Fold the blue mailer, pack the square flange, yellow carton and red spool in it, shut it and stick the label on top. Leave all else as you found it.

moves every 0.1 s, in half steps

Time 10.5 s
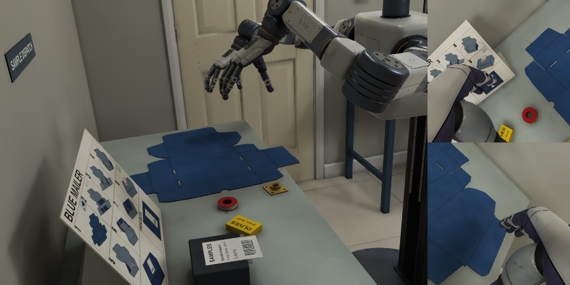C523 R503618654494600498407494463096t515488623i521606624m504606625r487607622l472604602e588591717 L515584530500600500599500511096t515512623i521394624m504394625r487393622l472396602e572564461

R561528531513506467500e517484509
R556520527510504470500e512488504
R551516523509502473500
R542512519510502478500
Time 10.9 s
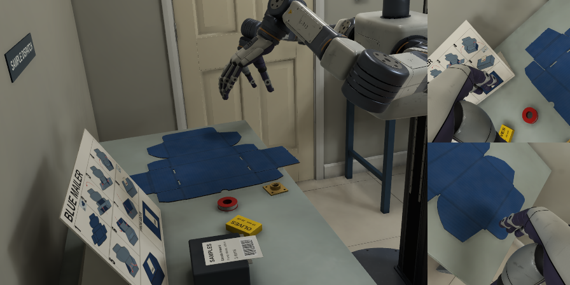C523 R516622659515599505407516466096t515488623i521606624m504606625r487607622l472604602e592587719 L515584530500600500599500511096t515512623i521394624m504394625r487393622l472396602e572564461

R533508515507502481500
R525504511504500488500
R516504507504500491500
R509502504
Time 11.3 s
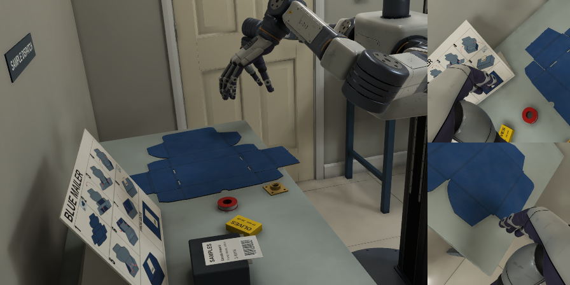C523 R521623661524597509409525467096t515488623i521606624m504606625r487607622l472604602e593586719 L515584530500600500599500511096t515512623i521394624m504394625r487393622l472396602e572564461

hold
hold
hold
Lt503498501i500498499
Lt530479502i501490496m500493499r500498499
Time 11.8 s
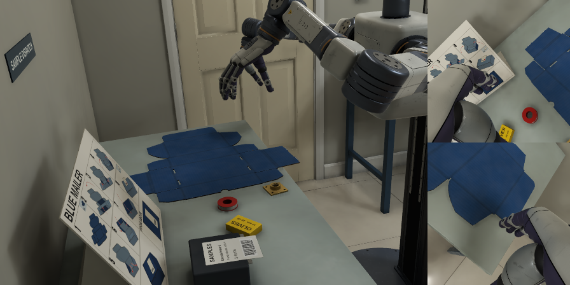C523 R521623662524597509409525467096t515488623i521606624m504606625r487607622l472604602e593586719 L515584530500600500599500511096t517511624i521394624m504394625r487393622l472396602e572564461

Lt555449491i503474485m500482496r499488496l498497498
Lt555422471i505467477m500469489r497480491l494491493
Lt520412454i505472477m500463480r496468480l490485487
Lt489433461i503483483m500476485r496476482l490483483
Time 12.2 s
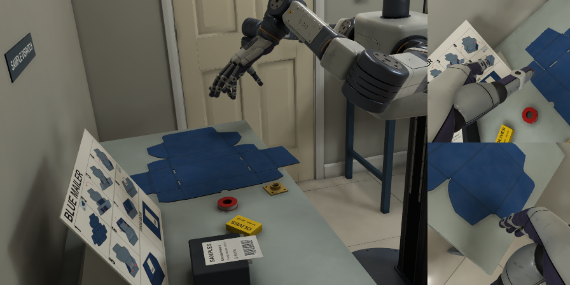C523 R521623662524597509409525467096t515488623i521606624m504606625r487607622l472604602e592586719 L515584530500600500599500511048t577422590i526362604m504355610r484365607l465386596e572564461

Li501493492m500488490l494489488
Lt485485492i500496495m501494494r499494494l497494493
Lt491494497l498496495
Rt504502501i500502499 Ll499497497
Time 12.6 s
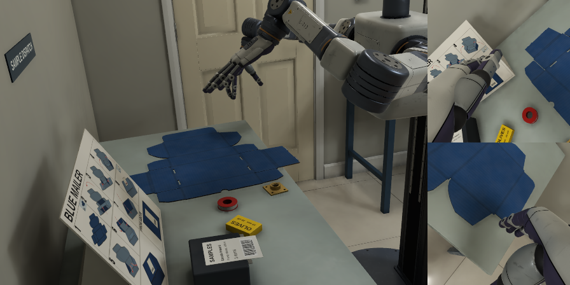C523 R521623662524597509409525467096t515488623i521606624m504606625r487607622l472604602e592586719 L515584530500600500599500511029t557397575i526359601m505347602r482355598l461379587e572564461

Rt531521502i501510496m500507499r500502499 Lt497498499i501497496l499498497
Rt555551491i503526485m500518496r499512496l498503498 Lr500499499l500498498
Rt554578471i505533477m500531489r497520491l494509493
Rt520588454i505528477m500537480r496532480l490515487 Lr500499498l500500499
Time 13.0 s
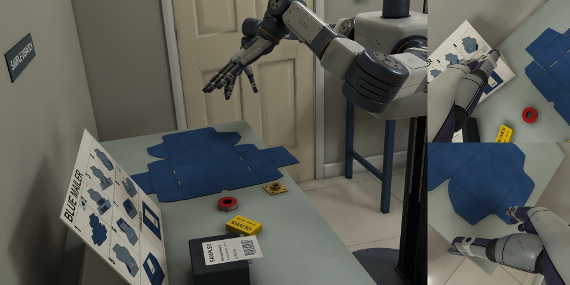C523 R521623662524597509409525467068t578549607i525632609m504632618r486623615l469608600e592586719 L515584530500600500599500511028t555396575i527359600m505347602r482354597l460376585e572564461

Rt489567461i503517483m501524485r496524482l490517483 Lt501500500
Ri501507492m501511491l494511488
Rt485515492i500504496m500506494r499506494l497506493 Lt501500500r500499498
Rt492506498l498504495 Lt499500500
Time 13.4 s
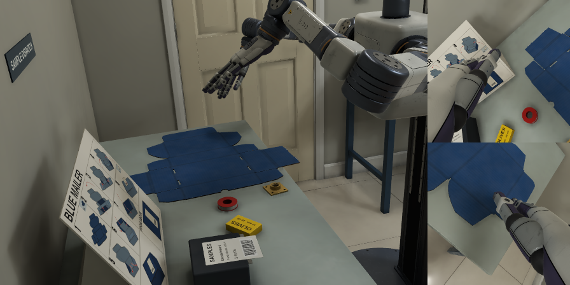C523 R521623662524597509409525467031t560601576i526642599m504652604r482644598l461620589e592586719 L515584530500600500599500511029t557396575i527359600m505347602r483357600l460377585e572564461

R500520500t494503499m500503497r500502498l499503497 L484504517501506502500
R497562499t497502499l499502497 L450514549501522506500t499500500r500498497
R497594499i500501498l500502498 L422524575502534508500l500500501
R497598502 L414530582502536508500
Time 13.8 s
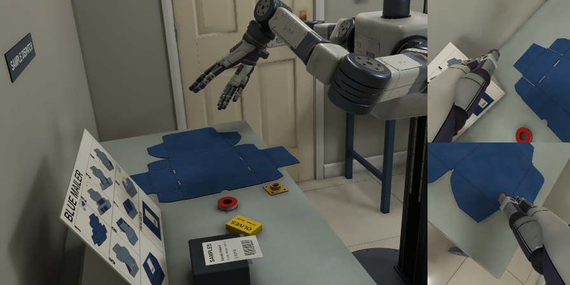C523 R521637661524597509409526467030t556604575i526643597m504654602r482645597l460623585e594587719 L504588541496600502600504494029t555396575i527359600m505346602r483358601l460377585e566567466

R498590501i500500499l500500499 L415536584503536510500
R502576499t501500500 L419542579505536511500e456530550
R502556499l500499500 L421548578505536511500e462532546
R500528500 L422556575505536511500
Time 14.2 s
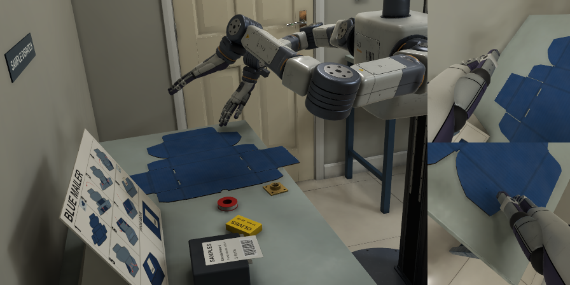C523 R521651661524597509409526467030t557603575i526643596m504654602r482645597l460622585e594590719 L486597558491599506594511468029t555396575i527359600m505346602r483358601l460377585e556573477

R500508500 L423564574503534510500
Rt499501500 L426570571503532510500
L433576566503530510500
L437586562503528510500
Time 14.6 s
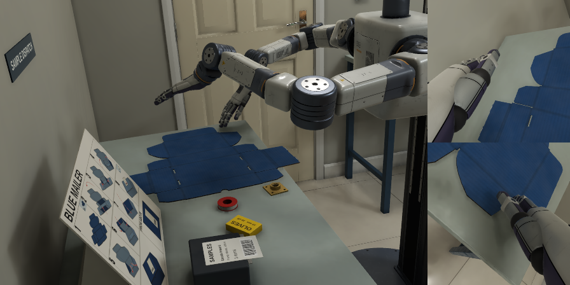C523 R521652661524597509409525467030t557603574i526643596m504654602r482645597l460622585e594590719 L471612573487599510583516447029t555396575i527359600m505346602r483358601l460377586e549582490

L443594556503526510500
L448602550504522507500e483552561
Rt500501500 L455608541503518505500e490552560
Rt498501500 L462614534501514506500e494556560
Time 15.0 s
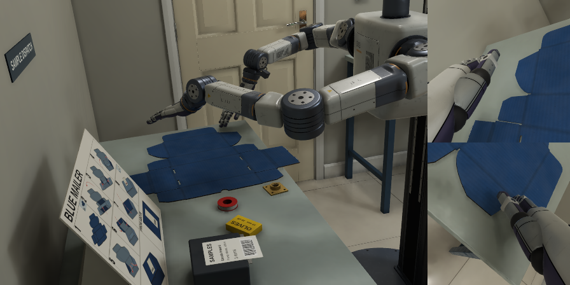C523 R521652661524597509409525467029t556604574i526643596m504654602r482645597l460622585e594590719 L461634584485598514573521435029t555396575i527359600m505346602r483358601l460377586e545594503

Rt499500500 L473616525500510504500e502556553
L485616514502508503500e507558543
L492608507
L498594501
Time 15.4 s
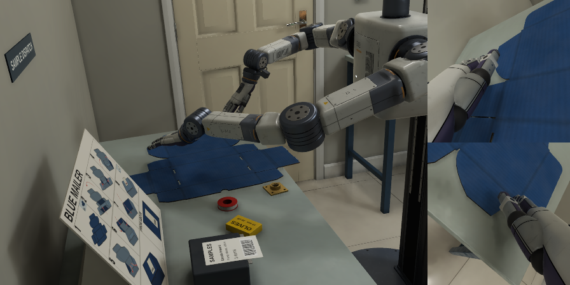C523 R521651661524597509409525467029t555604574i526643596m504654602r482645597l460622585e594590719 L458658587484597516570522432029t555396575i527359600m505346602r483358601l460377586e547606513

L500566500
L500532500
hold
hold
hold
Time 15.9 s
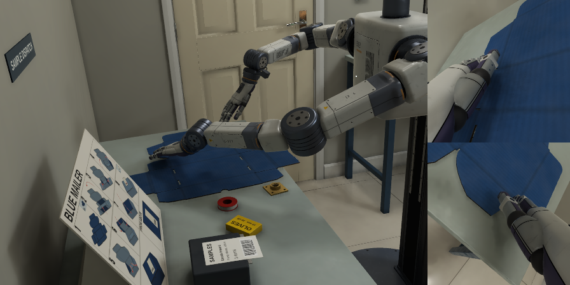C523 R521651661524597509409525467030t555604574i526643596m504654602r482645597l460622585e594590719 L458664587484597516570523432029t555396575i527359600m505346602r483358601l460377586e548610516

R497516499498500501500 L503514501
R496530500499500503500 L505526501
R495528499 L508524502
R493518497 L507512500
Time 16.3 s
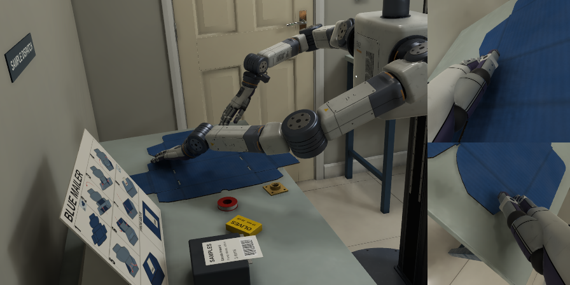C523 R520656661523597508409524467030t555604574i526643596m504654602r482645597l460622585e594592718 L459668587484597516570523432029t555396575i527359600m505346602r483357601l460377586e549612516

L511510498
R497504499 L513510499499502498500i500498497
R484508505498504504500 L515508498498502497500i500498497r500498497
R468510512497510507500 L519504496495502496500i501498497r500498497
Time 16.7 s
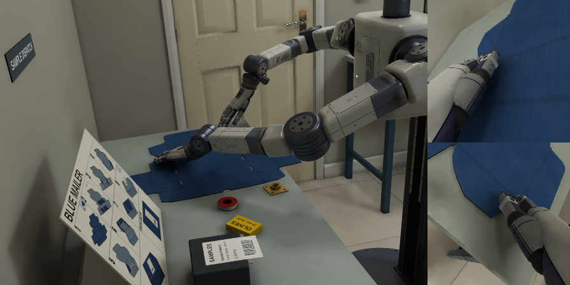C523 R518657661521598507408522468029t555604574i526643596m505653603r482645597l460622585e593593718 L461668587484597516570523432029t555396575i526358598m505346602r482356599l460377586e549613514

R451512520498516508500 L520504498495502496500i502498496r501498497
R440512525498520508500 L520502498495502496500i502498496r501498496
R430512528498518508500m498501499 L521502496494502494500i502499496r501498496
R425512531498514508500 L522500494493502492500i501499496r501498496e498486480
